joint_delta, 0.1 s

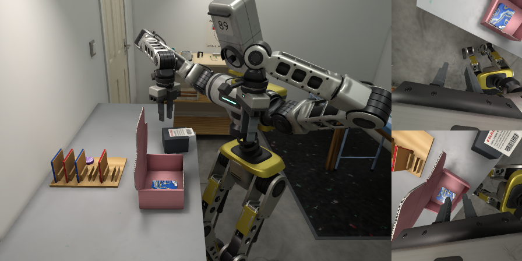R joints 132 41 -105 123 -56 85 -23, 312 -124 250, 0 0 -100, -99 -17 0, 27. L joints 155 62 -115 117 -48 107 -149, 290 260 341, 0 0 -100, -42 -91 0, 40. Torso joints 420. Base. Camera 843 738 698, -55 -70 -45, -80 60 4

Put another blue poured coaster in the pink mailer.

R547584491490527572512500 L500499500497500501499500 T499
